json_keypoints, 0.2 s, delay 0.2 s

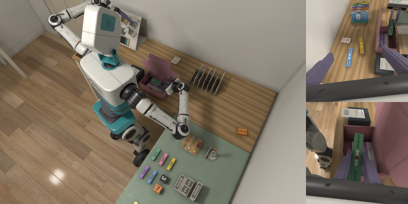R 349 -106 128, -7 80 -60, 100 9 1, 27. L 409 315 384, 38 -66 -64, -86 -50 0, 128. Base. Camera -237 -792 1382, 30 42 -86, 74 -66 -6
{"right": {"points": [357.3, -202.1, 199.6, 325.7, -108.5, 127.5, 372.4, -104.2, 127.9]}, "left": {"points": [362.5, 394.9, 461.4, 344.7, 278.3, 384.2, 472.6, 352.7, 384.0]}, "base": [0.0, 0.0, 0.000]}

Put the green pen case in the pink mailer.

{"right": {"points": [356.7, -137.3, 204.9, 324.9, -50.4, 127.7, 344.7, -45.5, 127.8]}, "left": {"points": [362.4, 395.3, 461.3, 344.5, 278.6, 384.3, 472.4, 353.0, 384.1]}}
